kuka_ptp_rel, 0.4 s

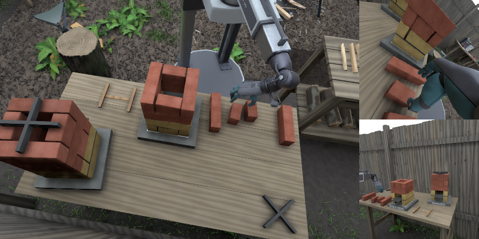R joints -1 84 110 -33 -102 117, 597 -92 154, -1 0 -100, -46 -89 0, 69, tips 15 6 122, 21 90 123, 4 90 123, -12 91 119, -27 90 103. Torso joints 619. Base. Camera 1034 -498 990, -42 12 -90, 18 98 4

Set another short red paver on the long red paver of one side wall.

PTP_REL {A1 -0.34, A2 -4.10, A3 6.6, A4 0.48, A5 3.29, A6 2.51}
GRIP(68.5)
